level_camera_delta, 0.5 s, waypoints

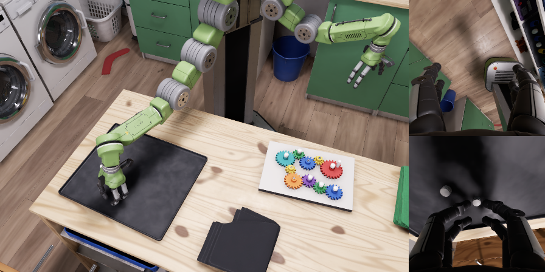R -377 1120 626, -16 97 -19, 77 0 -64, 20, tips 18 -18 146, 18 18 146, -18 18 146, -18 -18 146. L 653 1051 1149, 0 100 0, -85 0 -52, 126, tips 18 74 147, 18 -74 147, -18 -74 147, -18 74 147. Base. Camera 1148, -3 78 62, 100 4 0

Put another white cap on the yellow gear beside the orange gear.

R500506500499499501480t500505499i500495500m500494499r500506499 L500500500500500500500 B500500501
